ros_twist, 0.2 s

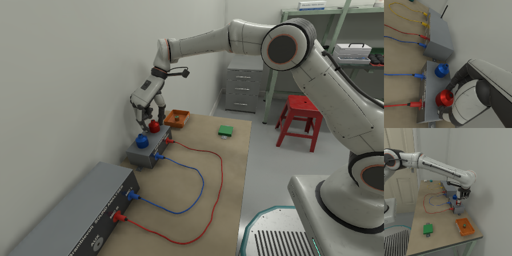R 696 -272 101, 0 -1 -100, 69 73 0, 24, tips 21 35 177, 22 100 178, 9 62 105, -14 57 94, -30 56 85. Base. Camera 473 321 521, 9 -80 -59, -100 -6 -6

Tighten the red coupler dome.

twist: {linear: {x: 0.000, y: 0.000, z: 0.000}, angular: {x: 0.00, y: 0.00, z: 0.00}}
gripper: {position: 0.024}
thumb: {thumb_x: 0.000, thumb_y: -0.020, thumb_z: 0.001}
index: {index_x: -0.002, index_y: -0.013, index_z: 0.000}
middle: {middle_x: 0.000, middle_y: 0.000, middle_z: 0.000}
ring: {ring_x: 0.000, ring_y: 0.000, ring_z: 0.000}
little: {little_x: 0.000, little_y: 0.000, little_z: 0.000}
cmd_vel: {linear: {x: 0.000, y: 0.000}, angular: {z: 0.00}}
